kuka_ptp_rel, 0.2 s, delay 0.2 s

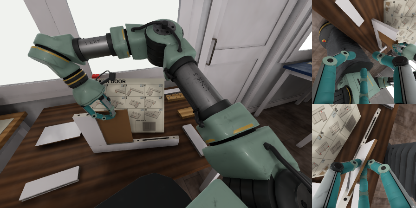R joints 117 10 -105 84 -109 134 49, 457 -77 239, -18 -33 -93, -88 48 -1, 1, tips 0 -15 146, 4 1 145, -5 2 145. L joints 102 66 -62 106 -90 120 -12, 386 262 340, 0 -57 -82, 89 -37 26, 46, tips 0 31 146, 26 -15 146, -27 -16 146. Torso joints 276. Base. Head -33 38. Camera 98 -45 544, 66 -43 -62, -54 -84 0

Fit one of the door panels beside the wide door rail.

R: PTP_REL {A1 -0.29, A2 0.13, A3 0.02, A4 0.21, A5 -0.11, A6 -0.24, A7 0.27}
R: GRIP(21.8)
L: GRIP(45.7)
